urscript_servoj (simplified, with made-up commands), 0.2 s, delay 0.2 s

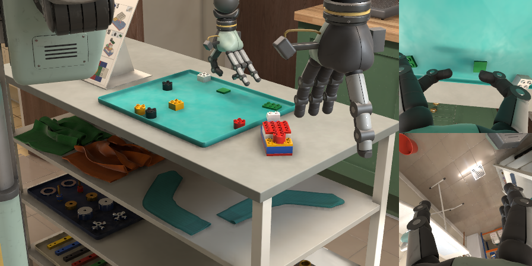R joints 3 130 -12 106 -70 36 17, 383 -550 346, 0 0 -100, 0 100 0, 126, tips 0 -75 145, 23 74 147, 0 74 147, -23 74 147. L joints 95 52 -122 70 -63 14 47, 576 462 64, 1 -5 -100, -44 90 -5, 43, tips 0 31 129, 23 -100 131, 0 -29 130, -23 -101 130. Torso joints 815. Base. Camera -42 -1297 702, 26 88 -40, 96 -29 -1
right: servoj([0.0497, 2.2741, -0.2034, 1.8470, -1.2175, 0.6353, 0.3012])
right: rq_move(0)
right: set_thumb([0.000, -0.075, 0.145])
right: set_index([0.023, 0.074, 0.147])
right: set_middle([0.000, 0.074, 0.147])
right: set_ring([-0.023, 0.074, 0.147])
left: servoj([1.6603, 0.9067, -2.1230, 1.2263, -1.1031, 0.2484, 0.8173])
left: rq_move(168)
left: set_thumb([0.000, 0.031, 0.129])
left: set_index([0.023, -0.100, 0.131])
left: set_middle([0.000, -0.029, 0.130])
left: set_ring([-0.023, -0.101, 0.130])
set_torso([0.815])
set_base([0.000, 0.000, 0.0000])

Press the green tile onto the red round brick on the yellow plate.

left: servoj([1.6088, 0.9098, -2.1312, 1.0957, -1.0664, 0.2917, 0.7560])
left: set_index([0.023, -0.103, 0.129])
left: set_middle([0.000, -0.030, 0.130])
left: set_ring([-0.023, -0.103, 0.129])
set_base([0.000, 0.000, -0.0002])
